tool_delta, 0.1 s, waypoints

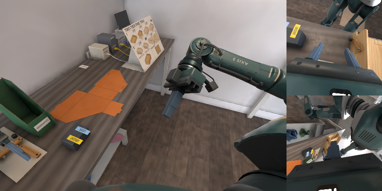R 66 271 235, -48 50 -72, 37 -64 -68, 0. L -363 399 134, 64 72 -27, -38 -1 -92, 69. Base. Head -23 42. Camera 498, 0 67 75, 100 0 0

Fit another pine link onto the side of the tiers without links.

R500500500500499500500 L421465452501499499500 B500500500
